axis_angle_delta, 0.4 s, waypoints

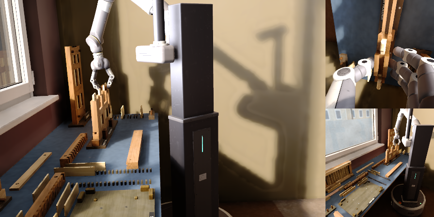R 536 187 264, -6 -13 -99, 47 87 -14, 25, tips 0 -21 178, 30 38 178, 0 27 177, -30 39 178. Base. Camera -1325 981 529, 82 -53 -21, -55 -83 -4

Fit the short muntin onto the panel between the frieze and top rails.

position: 0.1 0.0 -0.7; gripper: 1.0; thumb: 0.0 1.3 -0.4; index: 0.0 0.0 0.0; middle: 0.0 -1.8 -0.6; ring: 0.0 0.0 0.0
